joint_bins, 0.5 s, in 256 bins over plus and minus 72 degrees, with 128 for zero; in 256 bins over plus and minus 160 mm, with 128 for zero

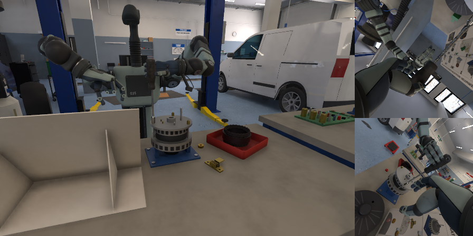R joints 135 35 43 77 8 -62 -83, 551 -140 242, 3 21 -98, 11 97 22, 53, tips 13 7 104, 20 72 105, 6 72 106, -8 34 55. L joints 138 19 17 89 -64 -13 -134, 567 -3 330, 75 -66 -1, 66 75 1, 25, tips 14 -19 104, 20 -56 105, 4 -56 105, -10 -57 102. Torso joints 621. Base. Camera 1192 -116 384, -90 30 -33, 31 95 1

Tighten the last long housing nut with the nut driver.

128 128 128 128 128 128 128 169 128 128 128 128 128 128 128 128 128 128 128 128 115 129 135 108 117 110 138 31 128 128 128 128 128 128 128 128 128 128 128 128 128 128 128 128
